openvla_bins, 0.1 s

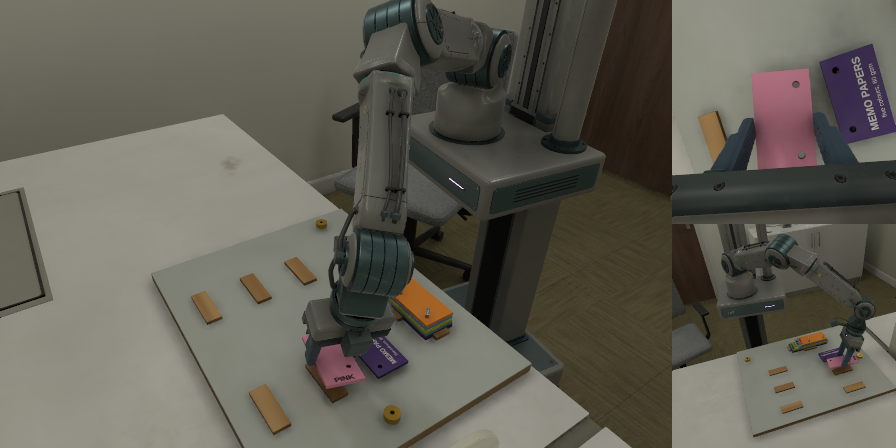R -4 187 750, -22 64 74, 93 -8 35, 57. Base. Camera 645, 0 -83 -55

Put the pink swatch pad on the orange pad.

135 118 129 107 153 148 114 128 128 128
